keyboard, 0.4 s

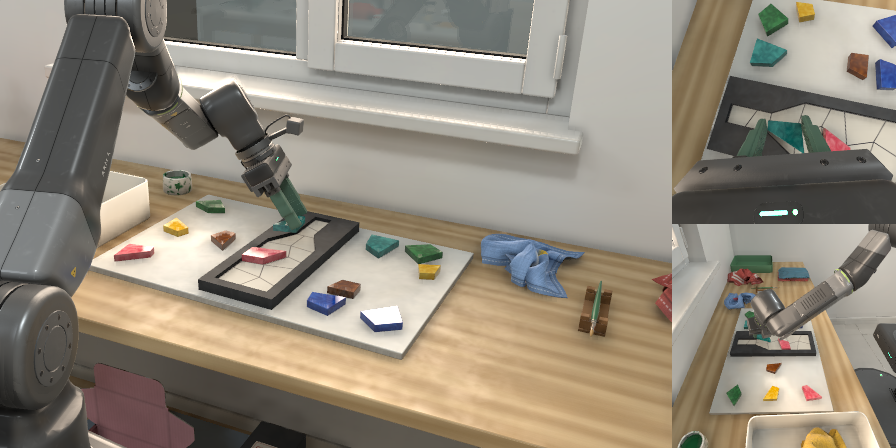R -54 528 1224, 52 85 -7, -14 0 -99, 48. Base. Camera 605, 1 41 91, 100 -3 0

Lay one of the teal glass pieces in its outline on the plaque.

> a6 f9 w7 e8 x10
